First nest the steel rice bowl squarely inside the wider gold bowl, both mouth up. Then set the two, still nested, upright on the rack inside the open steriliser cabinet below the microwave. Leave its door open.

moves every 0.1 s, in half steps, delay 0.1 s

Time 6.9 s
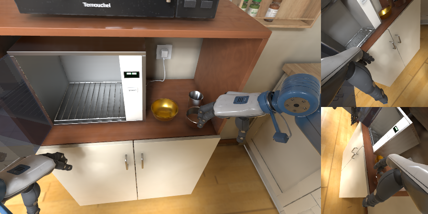C545 R561627354509598515414500550126t521493677i534640678m509640678r486557594l470555585e664624284 L418657307500600501477501403136t521516675i530351677m506351678r482350673l460353646e398606169

R447516585512534496500
R458514587509534496500
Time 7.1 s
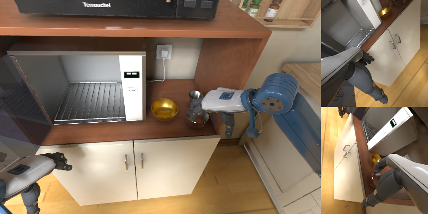C545 R554629363513598517420500560126t521493677i534640678m509640678r486557594l470555585e654628290 L418657306500600501477501403136t521516675i530351677m506351678r482350673l460353646e398606169

R471514584509534496500
R480512580508534497500
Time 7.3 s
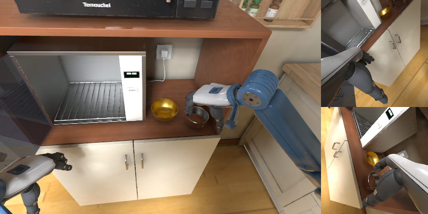C545 R550631373517597517428501570126t521493677i534640678m509640678r486557594l470555585e645630295 L418657306500600501477501403136t521516675i530351677m506351678r482350673l460353646e398606169

R489510568506528498500
R494506555507522500500
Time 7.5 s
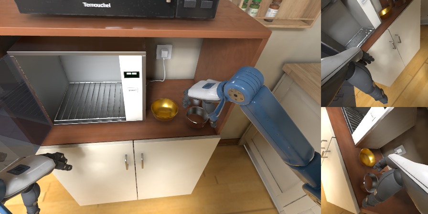C545 R549632381521597516437501578126t521493677i534640678m509640678r486557594l470555585e638630299 L418657306500600501477501403136t521516675i530351677m506351678r482350673l460353646e398606169

R500504533506514501500
hold
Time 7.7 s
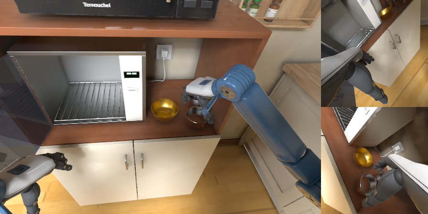C545 R548633386522596516443500582126t521493677i534640678m509640678r486557594l470555585e634630302 L418657306500600501477501403136t521516675i530351677m506351678r482350673l460353646e398606169

hold
hold
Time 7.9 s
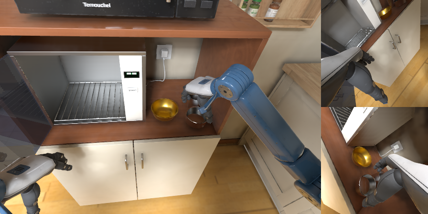C545 R548633387522596516444499583126t521493677i534640678m509640678r486557594l470555585e633631302 L418657306500600501477501403136t521516675i530351677m506351678r482350673l460353646e398606169

R502498499502500499500
hold
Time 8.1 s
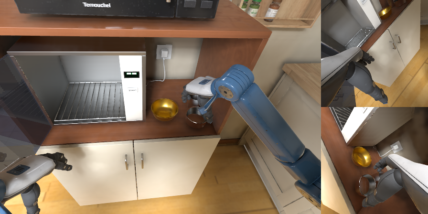C545 R548633387522596516444499583126t521493677i534640678m509640678r486557594l470555585e633631302 L418657306500600501477501403136t521516675i530351677m506351678r482350673l460353646e398606169

hold
L503496498
